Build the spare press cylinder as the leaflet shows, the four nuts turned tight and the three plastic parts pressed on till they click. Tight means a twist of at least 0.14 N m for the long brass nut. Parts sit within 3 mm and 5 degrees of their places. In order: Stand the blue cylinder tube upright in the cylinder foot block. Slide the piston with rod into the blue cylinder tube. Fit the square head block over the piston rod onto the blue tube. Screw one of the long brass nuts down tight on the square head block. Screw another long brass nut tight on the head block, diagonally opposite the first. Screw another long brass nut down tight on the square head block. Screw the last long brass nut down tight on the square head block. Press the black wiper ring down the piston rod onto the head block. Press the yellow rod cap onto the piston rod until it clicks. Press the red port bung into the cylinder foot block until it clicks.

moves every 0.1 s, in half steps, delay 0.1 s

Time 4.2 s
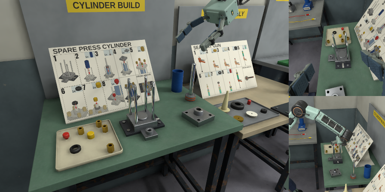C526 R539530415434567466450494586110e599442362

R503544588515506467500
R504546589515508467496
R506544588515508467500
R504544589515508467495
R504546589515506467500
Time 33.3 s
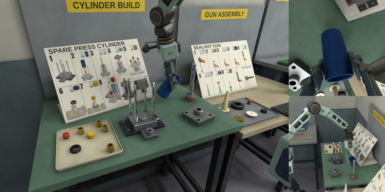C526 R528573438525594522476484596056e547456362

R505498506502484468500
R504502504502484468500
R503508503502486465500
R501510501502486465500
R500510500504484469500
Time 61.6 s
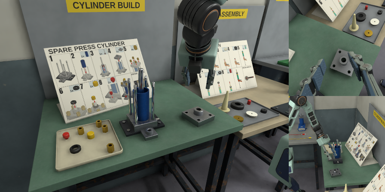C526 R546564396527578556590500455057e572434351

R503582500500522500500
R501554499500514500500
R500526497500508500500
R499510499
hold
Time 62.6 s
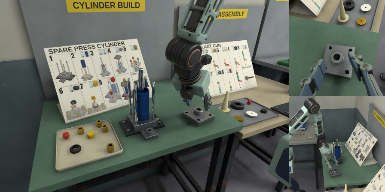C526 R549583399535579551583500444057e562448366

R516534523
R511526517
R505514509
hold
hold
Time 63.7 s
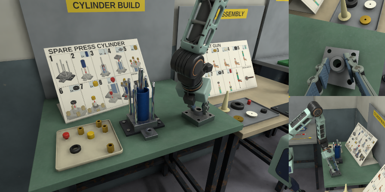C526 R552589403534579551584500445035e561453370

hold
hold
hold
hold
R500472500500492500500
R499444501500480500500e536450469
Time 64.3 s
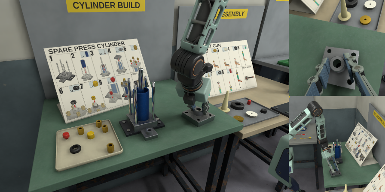C526 R552589403533579551584500446035e562451369

R500412503503472500500
R497392497501466499500
R492388497501464499500
R489394497503464500500
R480406497503464500500
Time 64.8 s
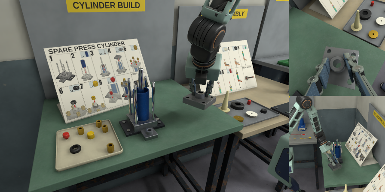C526 R551566403516580558596500473035e579430347

R468410495504464499500
R451420489503464500500
R440428488501464499500
R430434487503464500500
R420440485503462500500
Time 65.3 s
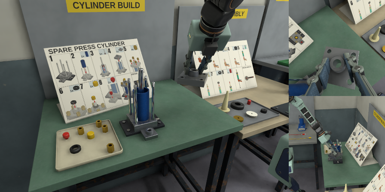C526 R539545401496580560600500507035e588422325

R414442482501462501500
R413444480501462501500
R413444480501464501500
R413444480501464501500
R414444479501462501500
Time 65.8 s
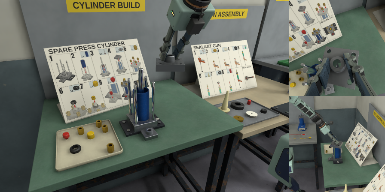C526 R515532396475580555591501541035e590421319

R417448479503462503500
R434472485504464502500
R454502489503464500500
R478526494500470500500
R494532497501482501500
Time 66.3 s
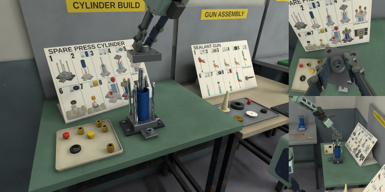C526 R497527392457579543572501570035e588422324

R503520497501492501500
R502504496500496500500
hold
hold
hold
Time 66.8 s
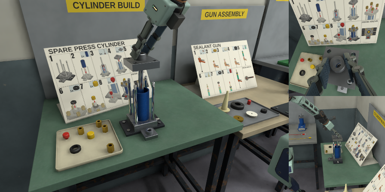C526 R497531392455579541567501574035e588422326

R501498499
R501504499501500501500
R500506497
R502504496
R503506497501502501500
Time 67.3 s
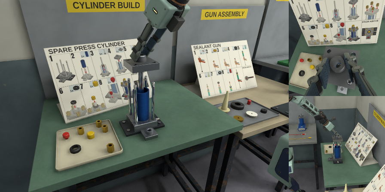C526 R497533392454579541567501574035e587422327

R501506499
R500506497
R501504499
R501506499
R501504499
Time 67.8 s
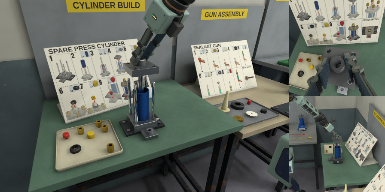C526 R497536392454579541568501574035e584423328

R502504496
R503504497
R503506497
R501506499
R503506497
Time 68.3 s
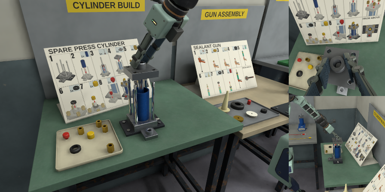C526 R496539392454579541568501574035e581423329

R504506499e494504505
R503504497
R501504499
R503506497
R503506497
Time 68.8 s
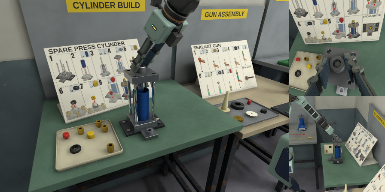C526 R496543392454579541568501574035e580424330

R503506497
R501506499
R504506499
R504504499
R503504497
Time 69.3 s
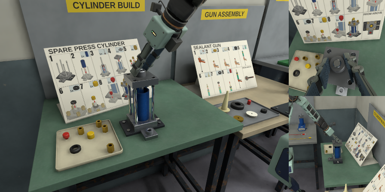C526 R497546392454579541568501574035e579425333

R503506497
R503506500
R501504499
R501504499
R503504497
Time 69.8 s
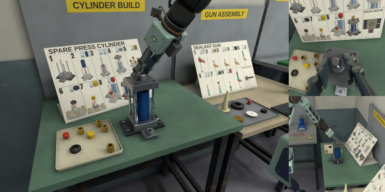C526 R497549392454579541568501574035e578426337

R504504499e497506506
R503504497e496506507
R503504497e497508508
R503504497e498508510
R501502499e498506510
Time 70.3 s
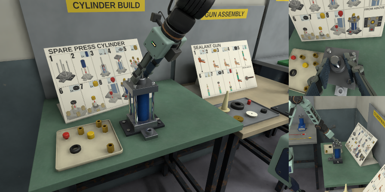C526 R497552392455579541568501573035e577428341

R501502499e498506507
Re497504506
hold
hold
R501494499
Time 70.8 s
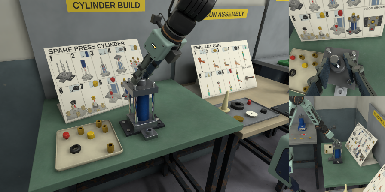C526 R497553392454579542568501573035e577428341

hold
hold
hold
R501494499
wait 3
R500500500500500500511
hold
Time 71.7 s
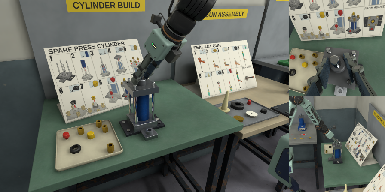C526 R497553392455579541568501574035e577428341

hold
hold
hold
R503494497
R506486495
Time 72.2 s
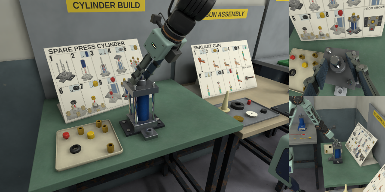C526 R497552392455579541568501573046e578428340

R509476492
R509470492
R506476495
hold
hold
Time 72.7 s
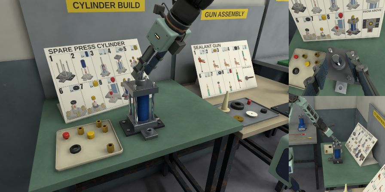C526 R499547390454579541568501574046e580425333

hold
R503496500499502499500
R503488500e492496471
R499482501497502500500
R499482501
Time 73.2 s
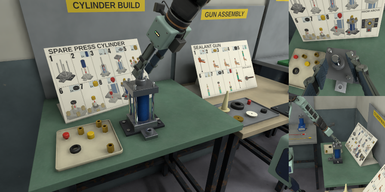C526 R499544390455579541569501573046e579424329

R500484500497502497500
R500484500496504496500e513498499
R500484500496502496497
R493472498493504496500
R487456498487510493500
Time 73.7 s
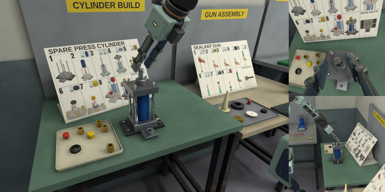C526 R498539391459582540571502570043e583423328

R476452492485512490500
R448478483483512488500
R423510479481514488497
R411532482481514488500
R413538480483512488500
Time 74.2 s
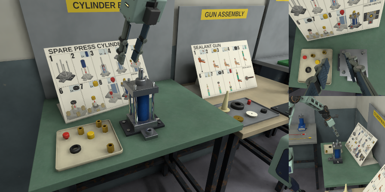C526 R483536387473592529580504560040e574429340

R419548481483514488500
R428560482482516490496
R442576486482514490500
R459586492482514490500
R476592495482514490500
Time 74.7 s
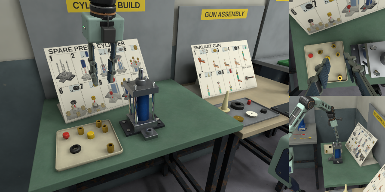C526 R465554382488598516588503548036e551447354

R489596497483514488497
R499594499485514490500
R501590499485512492500
R501570501489508494500
R500544500493506496500
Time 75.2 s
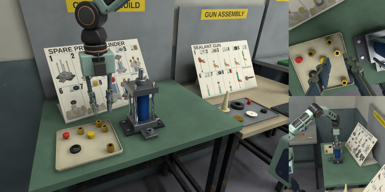C526 R464578382499600502593500537033e540465363

R500522497
hold
hold
hold
R500514500
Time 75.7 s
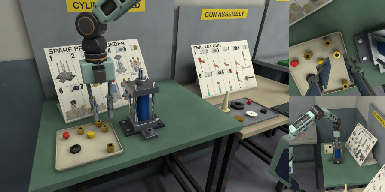C526 R464581382500600500593500536033e538467363

R499530501
R499540501497498500500
R499540501
R500534500500500500500
R500524500
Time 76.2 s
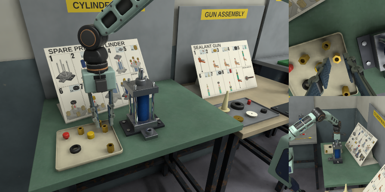C526 R464590382500600499593500537033e536473365

R500512500
R500504500
hold
R500500500500500500480
hold
hold
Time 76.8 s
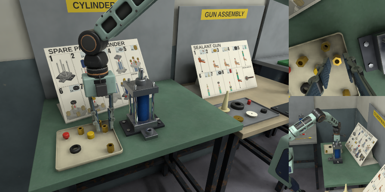C526 R464592382500600500593500537024e536474365

hold
hold
hold
R500498500500500500493
hold
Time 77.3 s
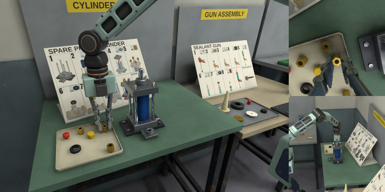C526 R464592382500600500593500537018e536474365

R500500500500500500504
hold
hold
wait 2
R500474500500498500500
R500446500
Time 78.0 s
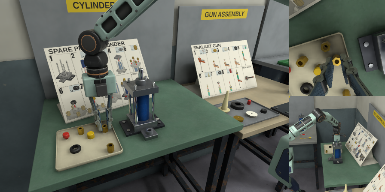C526 R464591382500600499593500537018e536473365

R503422500500496500500
R504408502500494500500
R511404506499494499500
R519406512499496499500
R533412524500496500500
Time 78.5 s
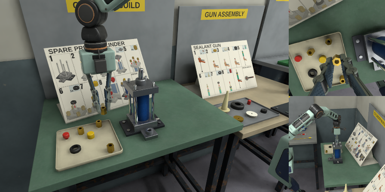C526 R465568383500600500591501541018e544460363

R544420530500494500500
R554424537499494499500
R560430540499494499500
R560436540499494499500
R554444537
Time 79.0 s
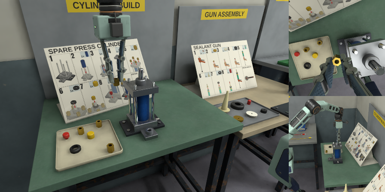C526 R479547392499600500589501546018e559448363

R535480522499496499500
R515516510
R503522503501498499500
hold
hold
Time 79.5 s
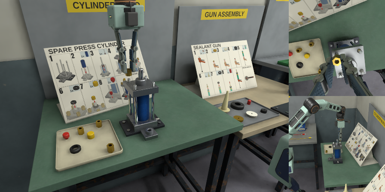C526 R485545397500600500588500548018e562447363

hold
hold
R500504500
R501510501
R501512501
R499512501
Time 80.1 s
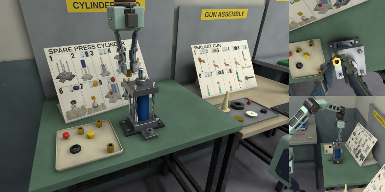C526 R486546397500600500588500548018e562447364

R499512501
R500512500
R500510500
R500508500
hold
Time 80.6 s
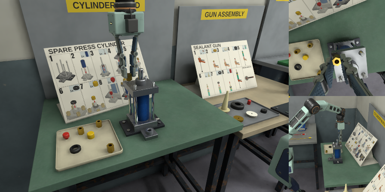C526 R485549397500600500588500548018e561448365

hold
R500500500500546500500
R500500500500592500500
R500500500500606500500
R500500500500606500500
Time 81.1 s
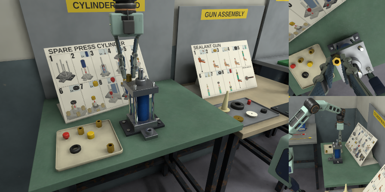C526 R485550397500600500600500506018e559447361

R500500500500610500500
R500500500500608500500
R500500500500608500500
R501500499500608500500
R501500499500608500500
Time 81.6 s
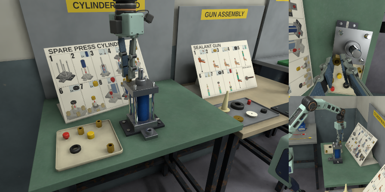C526 R485550397499600500557500418018e555445355

R501500499501608499500
R501500499501610499500
R501500499500610500500
R501500499500608500500
R501500499500608500500
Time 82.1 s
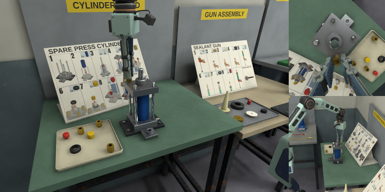C526 R486550397500600500459500409018e550444349

R501500499500608500500
R501500499500610500500
R501500499500610500500
R501500499500608500500e477504472
R501500499500608500500
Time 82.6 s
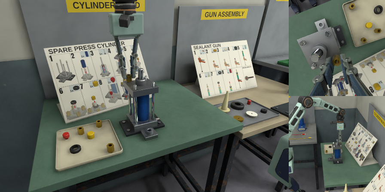C526 R486550397500600500401500488018e545445343

R500500497500608500500
R500500500500608500500
R500500500500606500500
R500500500500608500500
R500500500500606500500
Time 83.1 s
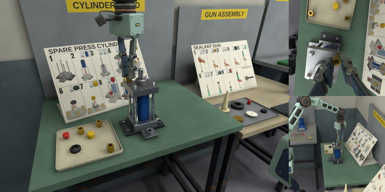C526 R486550397500600500438500579018e540446338

R500500500500608500500
R500500500500606500500
R500500500500608500500
R500500500500602500500
R500500500500562500500
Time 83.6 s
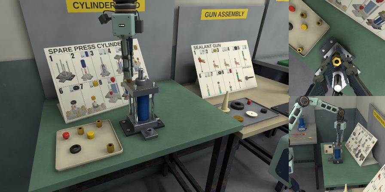C526 R486550397500600500536500593018e536449332

hold
hold
R500500500500500500500
hold
R500500500500500500510
R500500500500500500507
